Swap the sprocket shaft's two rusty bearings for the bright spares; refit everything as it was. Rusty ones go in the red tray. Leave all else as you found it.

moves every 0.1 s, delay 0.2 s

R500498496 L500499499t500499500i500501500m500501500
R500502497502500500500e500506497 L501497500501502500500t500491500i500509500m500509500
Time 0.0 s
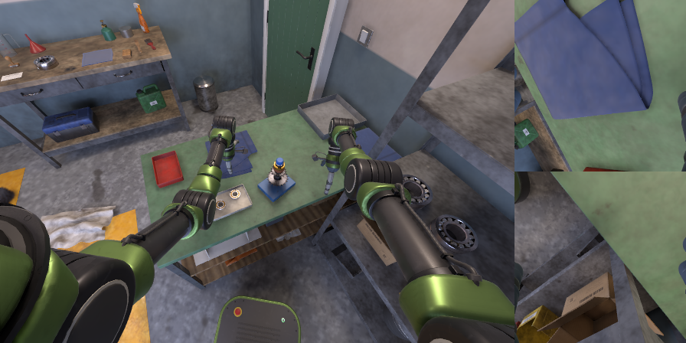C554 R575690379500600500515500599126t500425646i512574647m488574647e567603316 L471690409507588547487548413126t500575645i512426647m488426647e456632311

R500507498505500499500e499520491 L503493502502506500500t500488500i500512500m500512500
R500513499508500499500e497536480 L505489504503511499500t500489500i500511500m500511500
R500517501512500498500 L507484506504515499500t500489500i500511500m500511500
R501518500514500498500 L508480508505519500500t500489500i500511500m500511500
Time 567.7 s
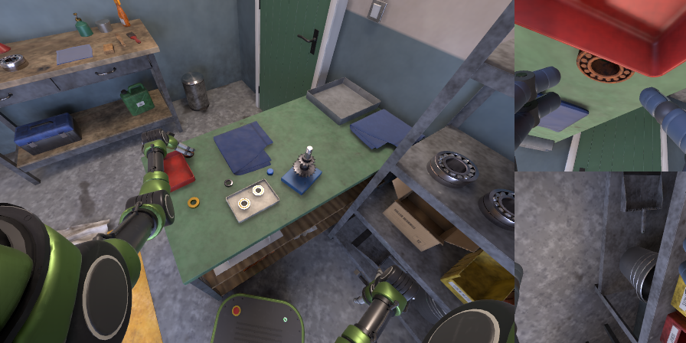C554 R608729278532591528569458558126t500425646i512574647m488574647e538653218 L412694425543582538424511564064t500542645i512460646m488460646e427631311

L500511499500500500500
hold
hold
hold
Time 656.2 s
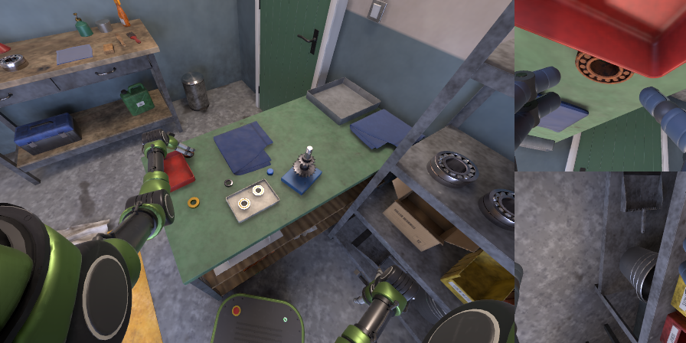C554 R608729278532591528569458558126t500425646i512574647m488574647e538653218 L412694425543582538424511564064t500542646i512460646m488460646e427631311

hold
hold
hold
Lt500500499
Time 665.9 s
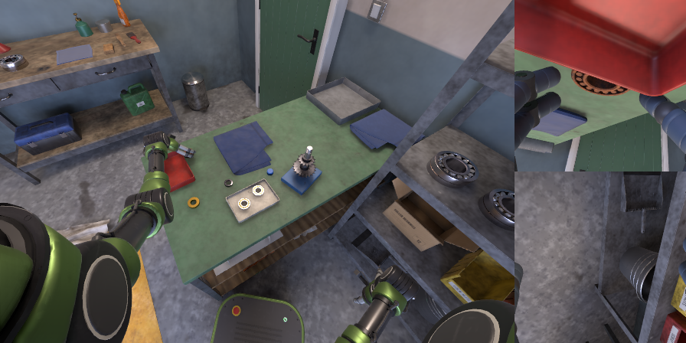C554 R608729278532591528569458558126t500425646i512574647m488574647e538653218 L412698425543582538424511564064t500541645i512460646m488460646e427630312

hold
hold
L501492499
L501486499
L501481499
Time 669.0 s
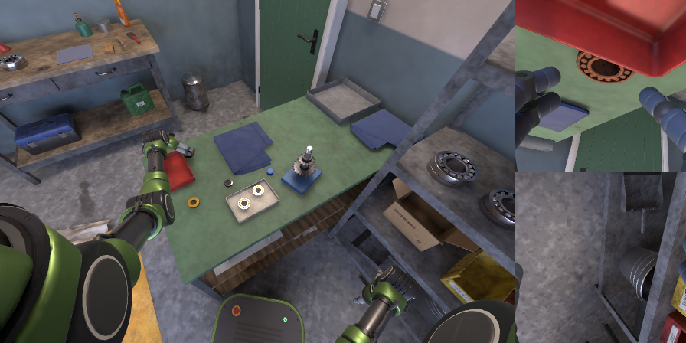C554 R608729278532591528569458558126t500425646i512574647m488574647e538653218 L413693425543582538424511564064t500541646i512460646m488460646e428631311

L500514500
L500518499
L501516499
L501510498499500500500
hold
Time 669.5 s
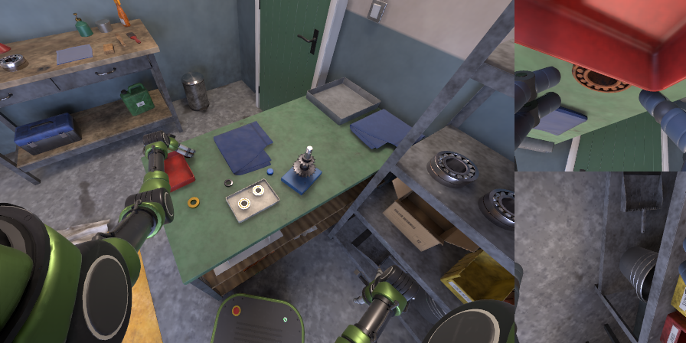C554 R608729278532591528569458558126t500425646i512574647m488574647e538653218 L412697425543582538424511564064t500541646i512460646m488460646e427630312

hold
hold
Lt500500499
hold
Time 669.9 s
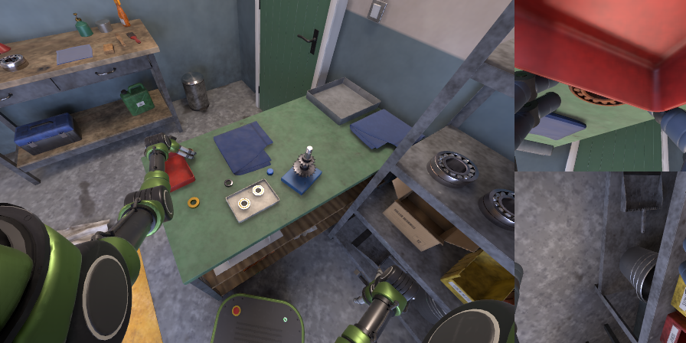C554 R608729278532591528569458558126t500425646i512574647m488574647e538653218 L413699425543582537424511564064t500541645i512460646m488460646e427629313

L500496499
L500489499
L500483499
L500480499
L501483499
hold
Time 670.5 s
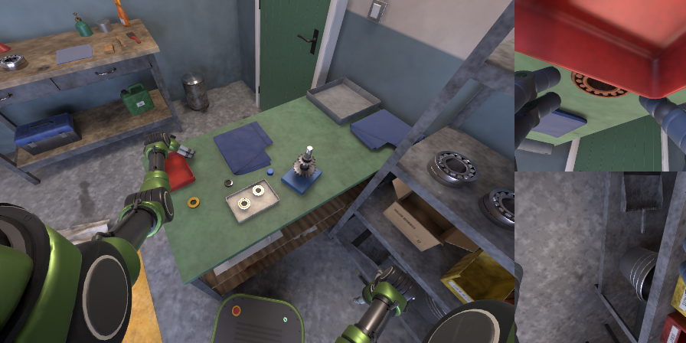C554 R608729278532591528569458558126t500425646i512574647m488574647e538653218 L412695425543582537424511564064t500541645i512460646m488460646e427630312

hold
hold
hold
L500506498
L500513498501500500500
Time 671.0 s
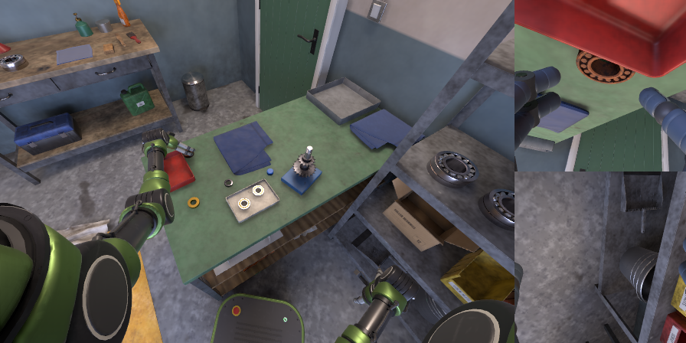C554 R608729278532591528569458558126t500425646i512574647m488574647e538653218 L413693425543582537424511564064t500541645i512460646m488460646e427631311

L500517498
L500516499
L500510499
hold
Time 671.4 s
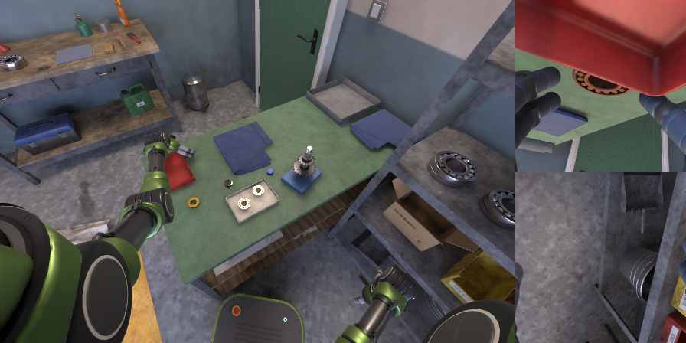C554 R608729278532591528569458558126t500425646i512574647m488574647e538653218 L412698425544582538424511564064t500541645i512460646m488460646e427630312

hold
hold
L500492499
L500486499
L500481499
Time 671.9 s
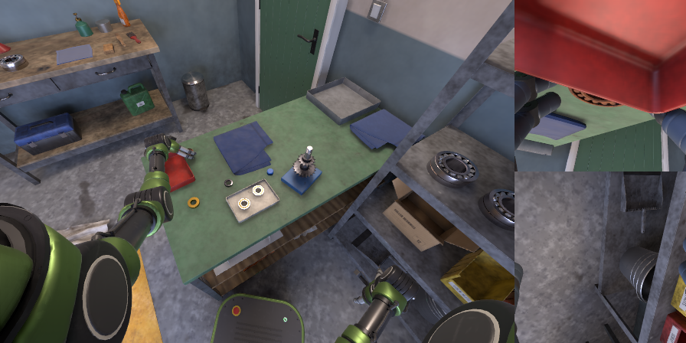C554 R608729278532591528569458558126t500425646i512574647m488574647e538653218 L412699425543582538424511564064t500541645i512460646m488460646e427629312

L501482498
L501487498
hold
hold
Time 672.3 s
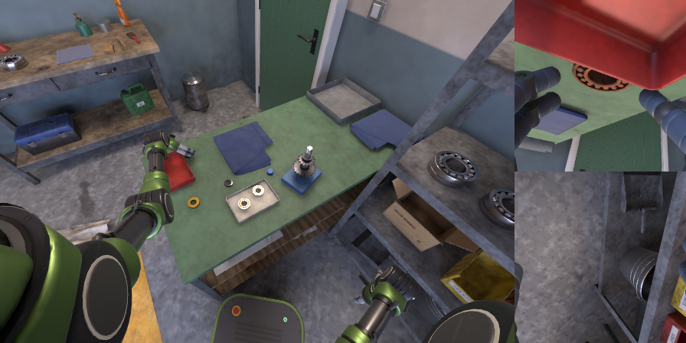C554 R608729278532591528569458558126t500425646i512574647m488574647e538653218 L412694425543582538424511564064t500541645i512460646m488460646e427631311

hold
hold
L500506499
L501513499
L501517499
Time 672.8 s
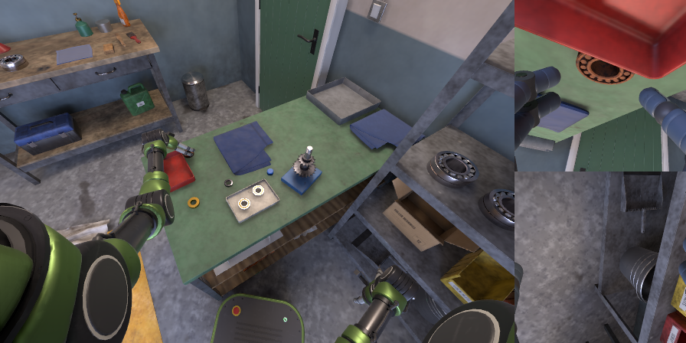C554 R608729278532591528569458558126t500425646i512574647m488574647e538653218 L412694425543582538424511564064t500541645i512460646m488460646e427631311

L501515499
L500510499
hold
hold
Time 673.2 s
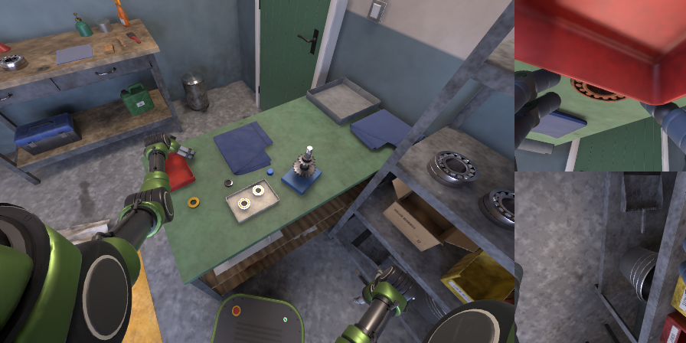C554 R608729278532591528569458558126t500425646i512574647m488574647e538653217 L412699425544582537424511564064t500541645i512460646m488460646e427630312

Lt500500501
hold
Lt500501501
L501496499
L501489499t500501500
L501484499
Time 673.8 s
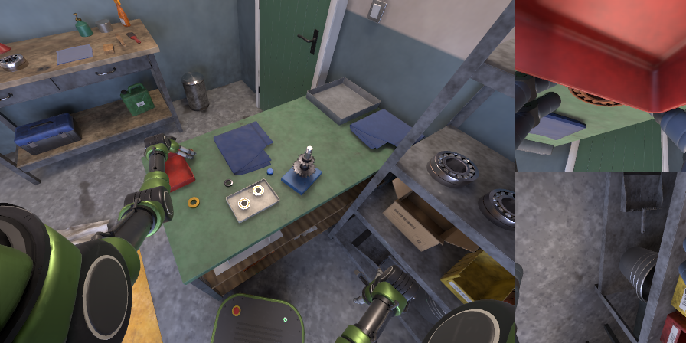C554 R608729278532591528569458558126t500425646i512574647m488574647e538653218 L412699425543582538424511564064t500541646i512460646m488460646e427629312

L501481498
L501484498
L501489498
hold
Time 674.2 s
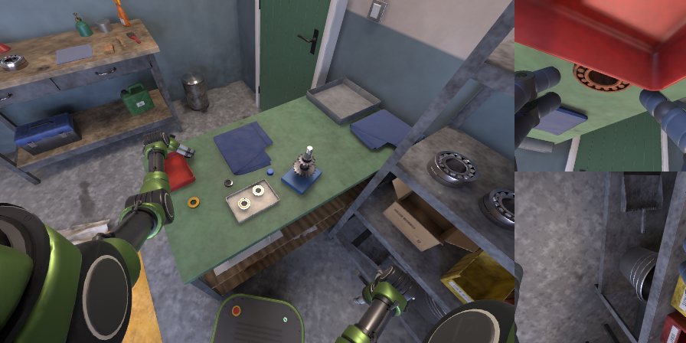C554 R608729278532591528569458558126t500425646i512574647m488574647e538653218 L412693424543582538424511564065t500542646i512460646m488460646e427631311

hold
hold
L500506500
L500513500
L500517499
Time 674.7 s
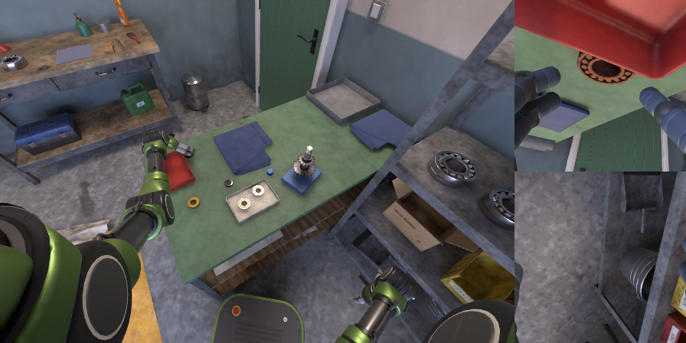C554 R608729278532591528569458558126t500425646i512574647m488574647e538653218 L413693425543582538424511564065t500542646i512460646m488460646e427631311

L500516499
L500510498
hold
hold
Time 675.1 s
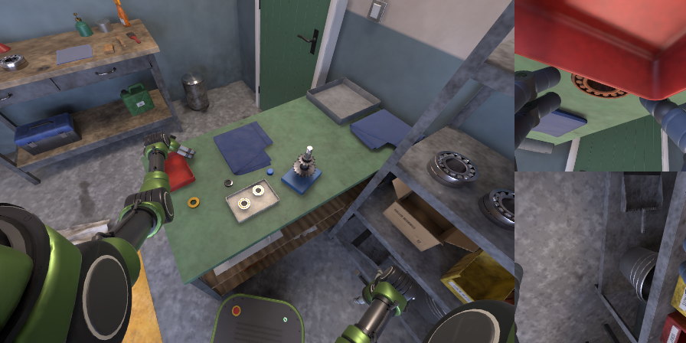C554 R608729278532591528569458558126t500425646i512574647m488574647e538653218 L412698425544582538424511564065t500542646i512460646m488460646e427629312

hold
L501493499
L501487499
L501481499
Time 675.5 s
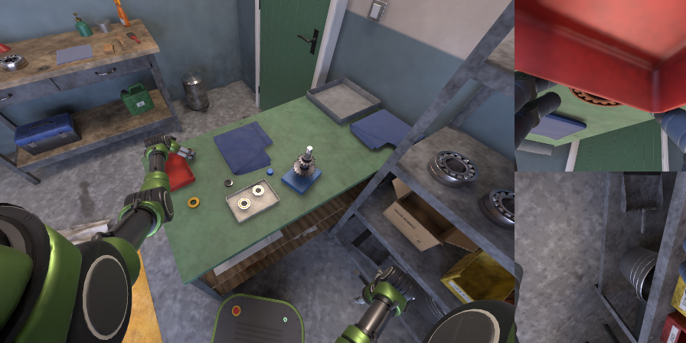C554 R608729278532591528569458558126t500425646i512574647m488574647e538653218 L412699425543582538424511564065t500542646i512460646m488460646e427630312

L501481499
L501486499
L500492499
hold
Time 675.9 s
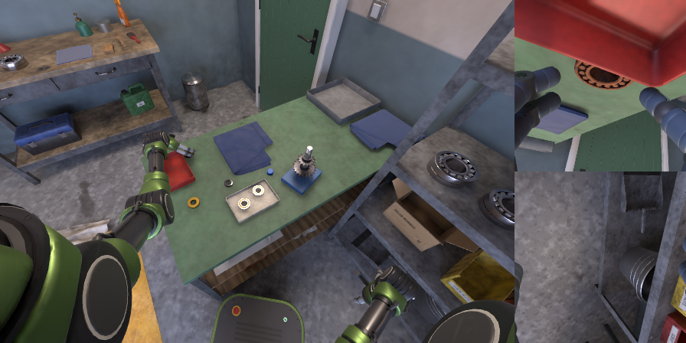C554 R608729278532591528569458558126t500425646i512574647m488574647e538653218 L412693425543582538424511564065t500542646i512460646m488460646e427631311

hold
hold
L500506499
L500513499
L500517499
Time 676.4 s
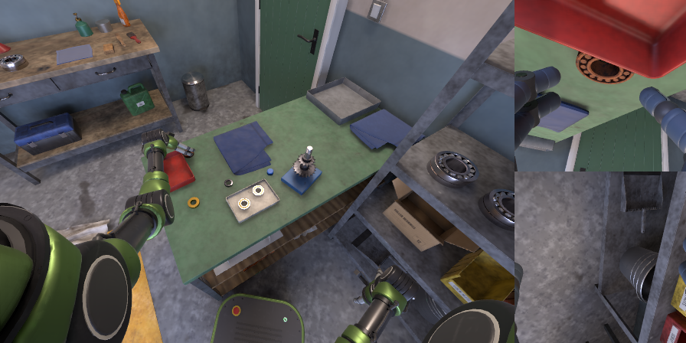C554 R608729278532591528569458558126t500425646i512574647m488574647e538653218 L412693425543582538424511564065t500542646i512460646m488460646e427631311

L500516498
L500510498
hold
hold
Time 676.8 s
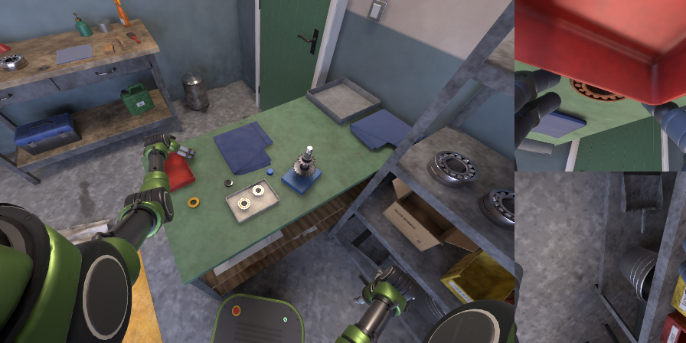C554 R608729278532591528569458558126t500425646i512574647m488574647e538653217 L412699424544582537424511564065t500542646i512460646m488460646e427630312

hold
L501493499
L501486499
L501481499
L500482499
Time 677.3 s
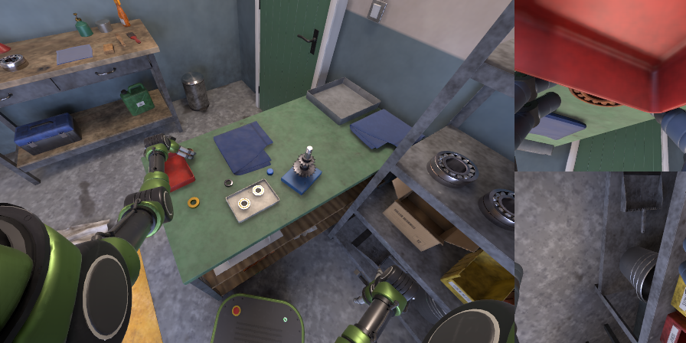C554 R608729278532591528569458558126t500425646i512574647m488574647e538653217 L412697425543582538424511564064t500542646i512460646m488460646e427630312

L500487499
L500492499
hold
hold
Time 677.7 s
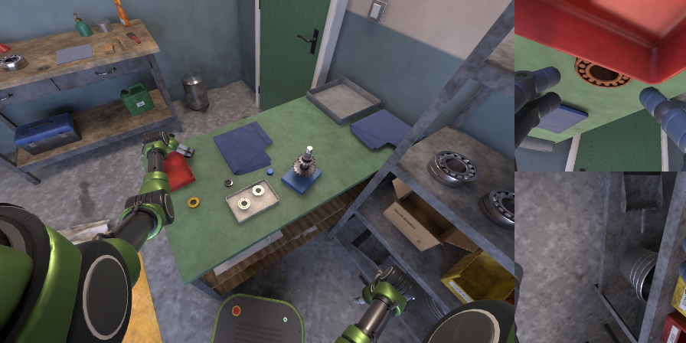C554 R608729278532591528569458558126t500425646i512574647m488574647e538653218 L412693425543582538424511564064t500542646i512460646m488460646e427631311

hold
L501506499
L501514499
L501517499
L501515499
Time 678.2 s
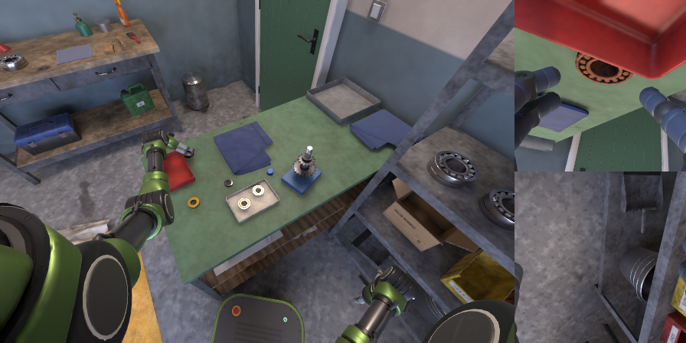C554 R608729278532591528569458558126t500425646i512574647m488574647e538653218 L412695425543582538424511564064t500542646i512460646m488460646e427631311

L501510499
hold
hold
hold
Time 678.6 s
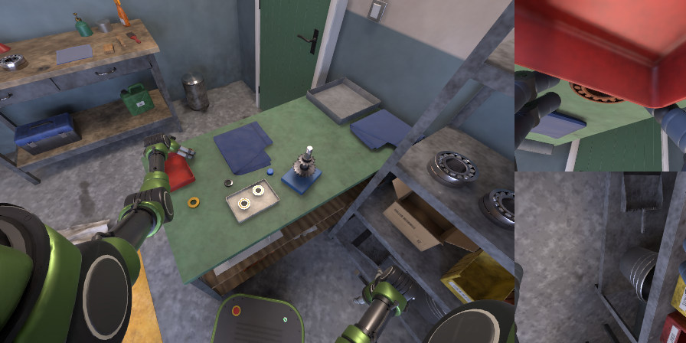C554 R608729278532591528569458558126t500425646i512574647m488574647e538653217 L412699425544582538424511564064t500542646i512460646m488460646e427629312

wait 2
L500493499
L500486499
L500481499
L501481498
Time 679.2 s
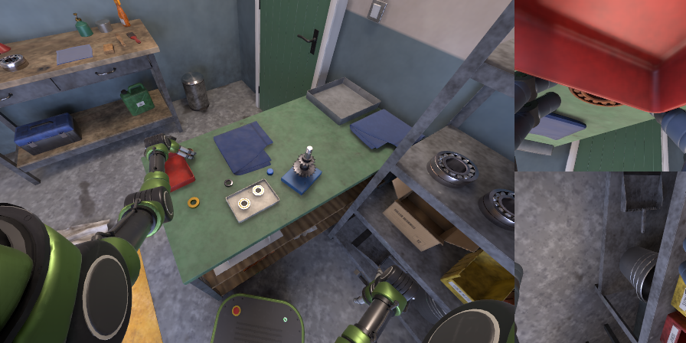C554 R608729278532591528569458558126t500425646i512574647m488574647e538653217 L412697425543582538424511564065t500542646i512460646m488460646e427630312

L501486498
hold
hold
hold
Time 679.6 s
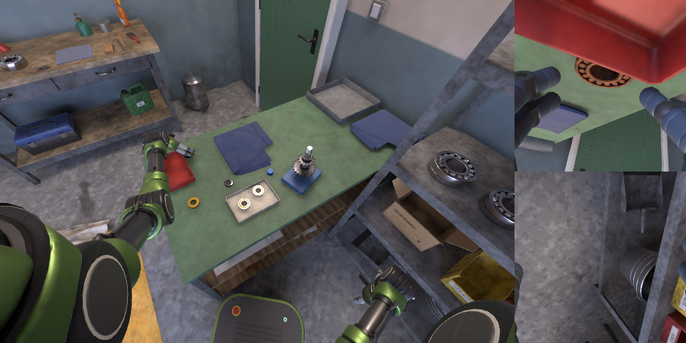C554 R608729278532591528569458558126t500425646i512574647m488574647e538653218 L412693425543582538424511564065t500542646i512460646m488460646e427631311

L501506500
L502514501
L502517501
L502515500
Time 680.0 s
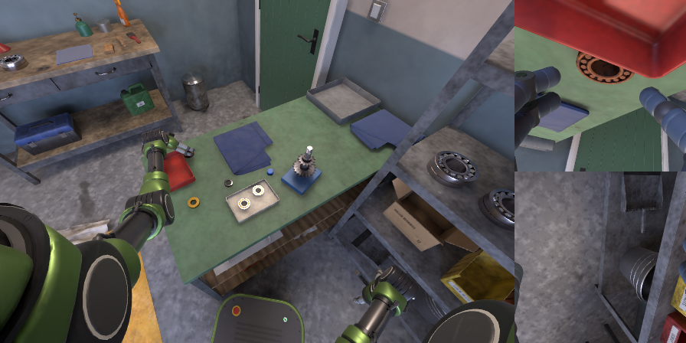C554 R608729278532591528569458558126t500425646i512574647m488574647e538653218 L412694425543582538424511564065t500542646i512460646m488460646e427630311

L501510499
hold
hold
hold
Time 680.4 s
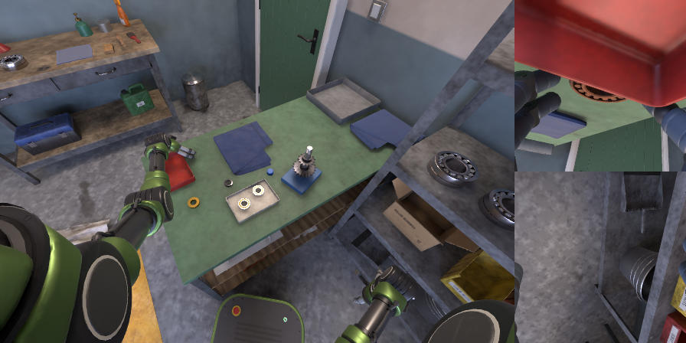C554 R608729278532591528569458558126t500425646i512574647m488574647e538653217 L413699425544582538424511564064t500542646i512460646m488460646e427629313

hold
L501493499
L501486499
L501481499
L500481499
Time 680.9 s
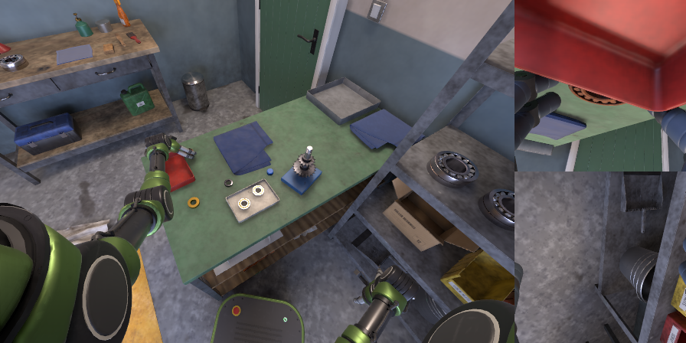C554 R608729278532591528569458558126t500425646i512574647m488574647e538653218 L413698425543582538424511564065t500542646i512460646m488460646e427630312

L500486498
hold
hold
hold
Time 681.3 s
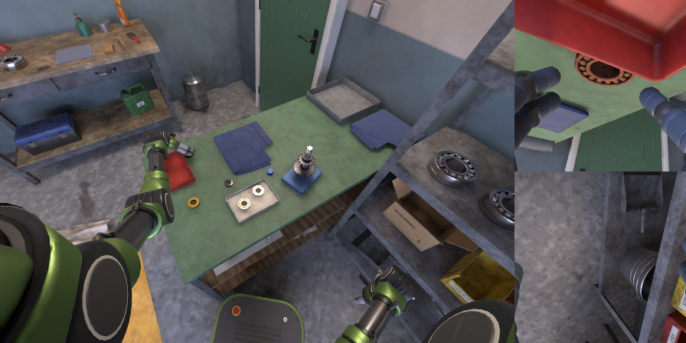C554 R608729278532591528569458558126t500425646i512574647m488574647e538653218 L413693425543582538424511564065t500542646i512460646m488460646e427631311

L501499499
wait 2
L500506498
L499514498
L499517498
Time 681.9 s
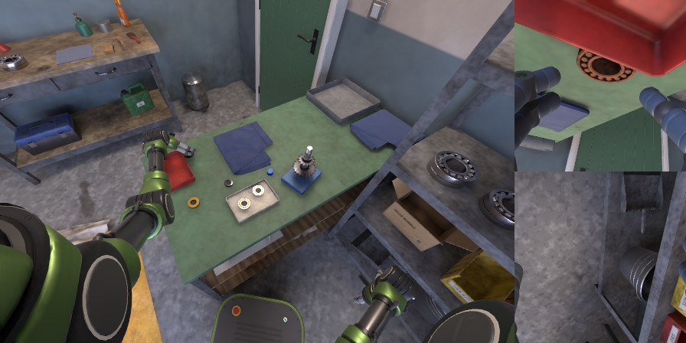C554 R608729278532591528569458558126t500425646i512574647m488574647e538653218 L413693425543582538424511564065t500542646i512460646m488460646e428631311

L499516498
L500510498
hold
hold
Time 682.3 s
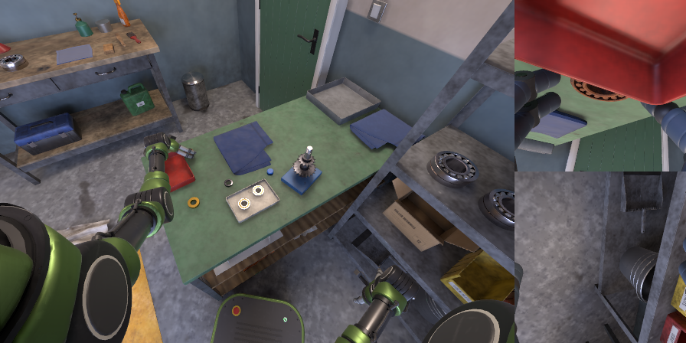C554 R608729278532591528569458558126t500425646i512574647m488574647e538653217 L412699425544582538424511564064t500542646i512460646m488460646e427630312

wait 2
L500499499500499500500
L500496499
L500490499
L501484499
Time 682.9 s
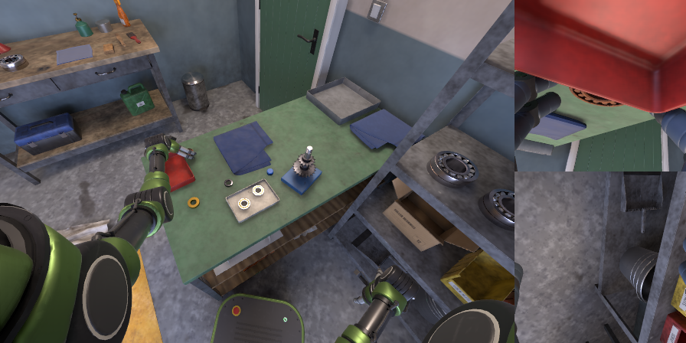C554 R608729278532591528569458558126t500425646i512574647m488574647e538653218 L412699425543582538424511564065t500542646i512460646m488460646e427630312

L501481499
L501483499
hold
L500494499
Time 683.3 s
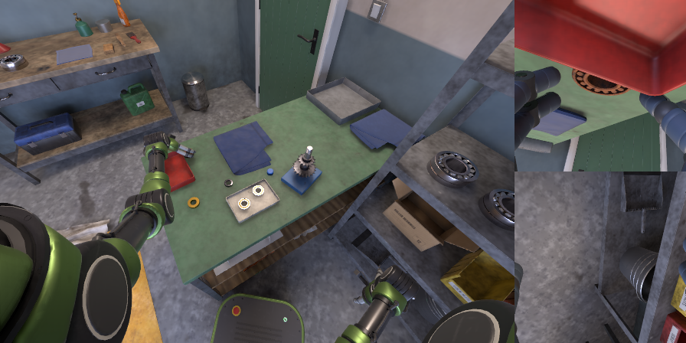C554 R608729278532591528569458558126t500425646i512574647m488574647e538653218 L412694425543582538423511563065t500542646i512460646m488460646e428631311

hold
hold
L500506499
L500513499
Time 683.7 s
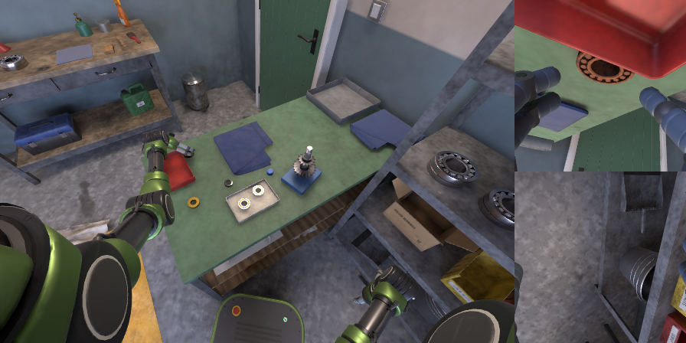C554 R608729278532591528569458558126t500425646i512574647m488574647e538653218 L412693425543582538423511563065t500542646i512460646m488460646e428631311

L500517498500501500500
L500515499
L501510498
hold
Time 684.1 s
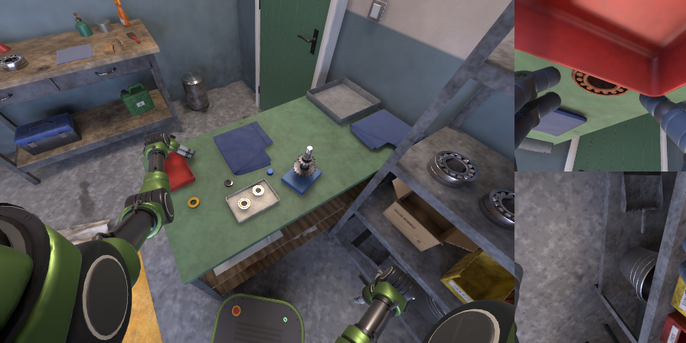C554 R608729278532591528569458558126t500425646i512574647m488574647e538653218 L412698425543582538424511564065t500542646i512460646m488460646e427630312

hold
hold
hold
L500493499
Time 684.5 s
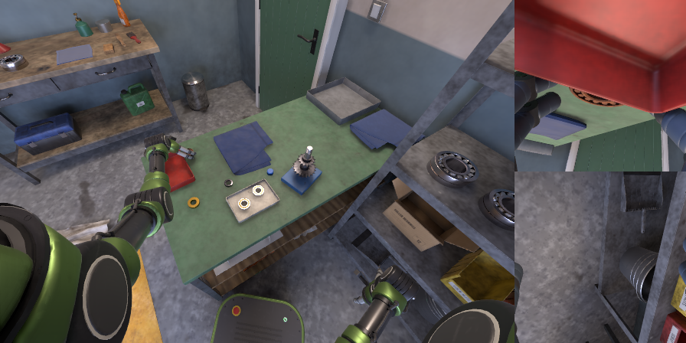C554 R608729278532591528569458558126t500425646i512574647m488574647e538653218 L412699424543582538424511564065t500542646i512460646m488460646e427630312

L500486499t500499500
L500481500
L500481499
hold
L501492499
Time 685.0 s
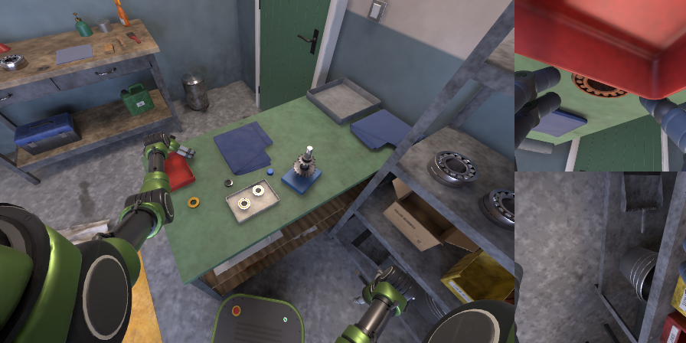C554 R608729278532591528569458558126t500425646i512574647m488574647e538653218 L412694425543582538424511564064t500541646i512460646m488460646e427631311

hold
hold
hold
L501506499
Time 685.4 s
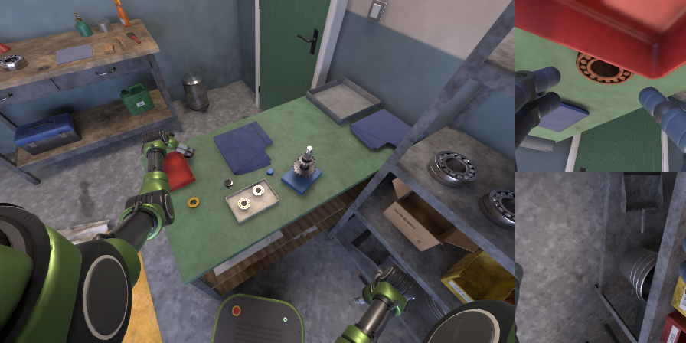C554 R608729278532591528569458558126t500425646i512574647m488574647e538653218 L412693425543582537424511564064t500541646i512460646m488460646e427631311

L501514499
L501518499
L500515499
L500510499
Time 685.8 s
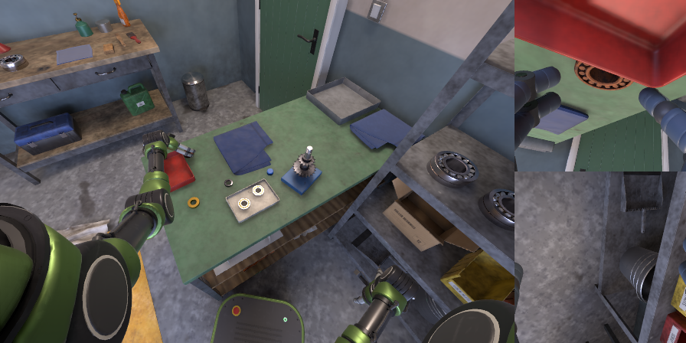C554 R608729278532591528569458558126t500425646i512574647m488574647e538653218 L413697425544582537424511564064t500541646i512460646m488460646e427630312

hold
hold
Lt500501500
hold
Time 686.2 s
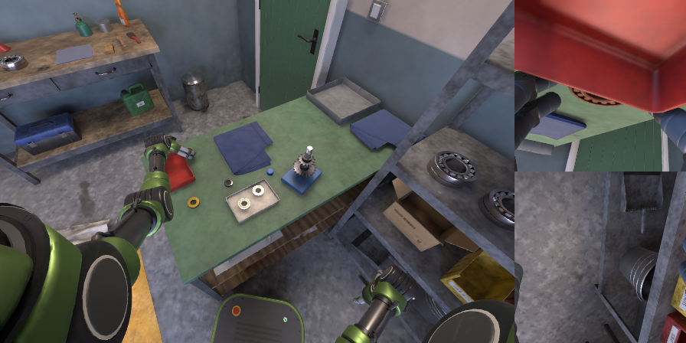C554 R608729278532591528569458558126t500425646i512574647m488574647e538653218 L412699425543582538424511564064t500541646i512460646m488460646e427629313

hold
L501493499
L501486499
L501481499
L501481498
L501486498
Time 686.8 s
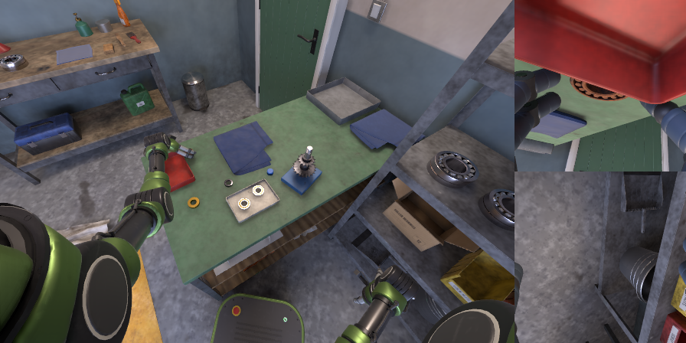C554 R608729278532591528569458558126t500425646i512574647m488574647e538653217 L412696425543582538424511564064t500542646i512460646m488460646e427630311

hold
L500496499
hold
hold
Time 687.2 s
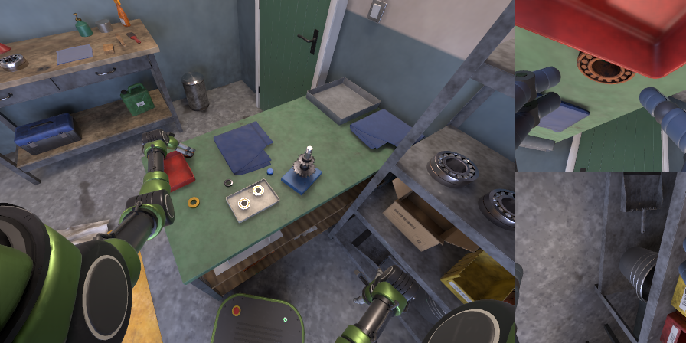C554 R608729278532591528569458558126t500425646i512574647m488574647e538653218 L413693425543582537424511564064t500542646i512460646m488460646e428631311

L500506499
L500514499
L500518499
L500515499
L500510499
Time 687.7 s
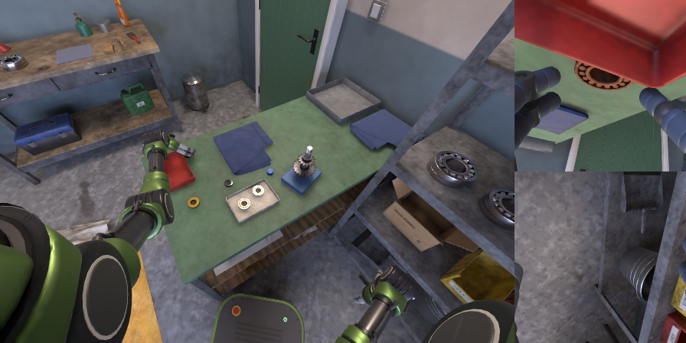C554 R608729278532591528569458558126t500425646i512574647m488574647e538653218 L412697425544582537424511564064t500542646i512460646m488460646e427630312

hold
hold
hold
hold
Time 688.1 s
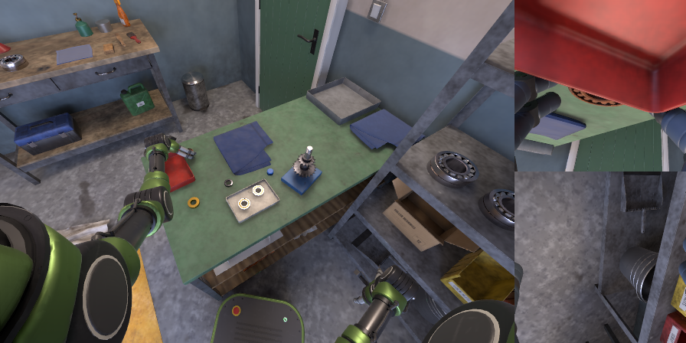C554 R608729278532591528569458558126t500425646i512574647m488574647e538653218 L412699425543582538424511564064t500542646i512460646m488460646e427629313

hold
L501493499
L501486499
L501481499
L500481498
L501486498
